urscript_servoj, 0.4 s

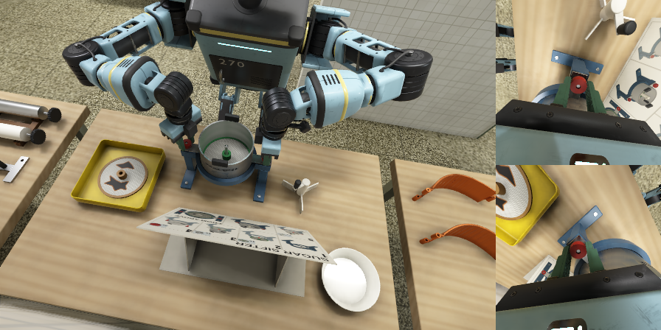R joints 117 33 -80 108 -87 100 -165, 463 -121 154, -1 0 -100, -88 48 0, 28. L joints 141 33 -109 110 -74 78 166, 462 129 155, 1 -1 -100, 100 6 1, 28. Torso joints 398. Base. Camera 897 104 803, -52 -4 -85, -17 98 6
servoj([2.0404, 0.5709, -1.3955, 1.8928, -1.5187, 1.7407, -2.8845]) # right
rq_move(189) # right
servoj([2.4537, 0.5759, -1.8958, 1.9209, -1.2934, 1.3621, 2.8927]) # left
rq_move(189) # left
set_torso([0.398])
set_base([0.000, 0.000, 0.0000])

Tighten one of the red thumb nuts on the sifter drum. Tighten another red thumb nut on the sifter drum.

servoj([2.0438, 0.5734, -1.3941, 1.8939, -1.5148, 1.7385, -2.2699]) # right
rq_move(208) # right
servoj([2.4199, 0.5872, -1.8486, 1.9219, -1.3105, 1.3942, 2.2897]) # left
rq_move(208) # left
set_torso([0.396])
